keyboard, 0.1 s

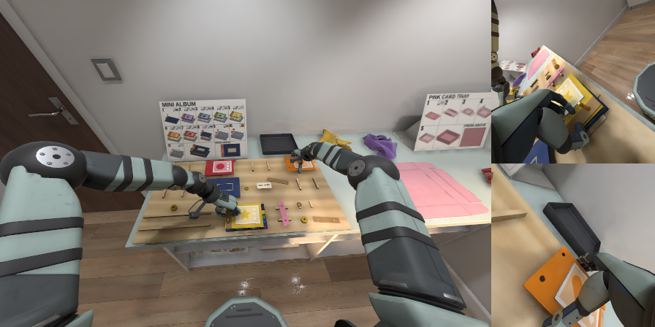R 257 597 592, 0 100 2, -7 -2 100, 81, tips 13 -19 98, 18 96 100, 3 96 101, -10 97 98. L -63 579 297, -2 100 -7, -100 -2 -5, 11, tips 15 -23 91, 15 -54 92, 5 -38 52, -8 -36 47. Base. Camera 615, 0 71 71, 100 0 0

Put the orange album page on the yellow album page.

R> thumb 0 -2 -1 index 0 2 -1 middle 0 -2 1 ring 0 -1 1 L> r7 z6 thumb 0 2 0 index 0 -3 0 middle 0 0 3 ring 0 1 3
